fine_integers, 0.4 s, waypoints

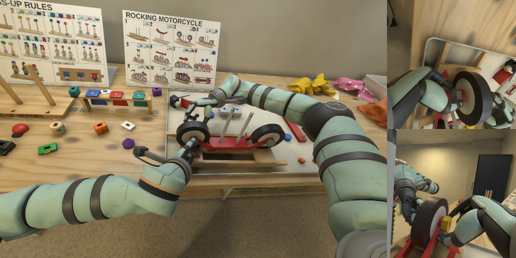R 533 -217 97, -56 53 -63, 32 85 43, 24, tips 12 14 104, 13 64 106, 6 37 62. L 475 -191 93, 69 -72 7, 3 12 99, 9, tips 12 -24 104, 14 -53 105, 6 -37 52. Base. Head -25 31. Camera 236 -39 455, 58 -36 -73, -40 -91 13
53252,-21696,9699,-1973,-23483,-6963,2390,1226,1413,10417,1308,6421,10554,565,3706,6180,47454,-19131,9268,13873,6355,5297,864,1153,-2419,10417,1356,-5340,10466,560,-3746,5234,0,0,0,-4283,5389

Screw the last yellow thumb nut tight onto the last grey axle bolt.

53291,-21675,9743,-2048,-23470,-6935,1657,1318,1919,10516,1308,5971,10554,566,3707,6190,47513,-19206,9285,13870,6355,5300,0,1749,-5518,9018,1825,-2512,9001,558,-3748,5228,7,21,2,-4261,5389
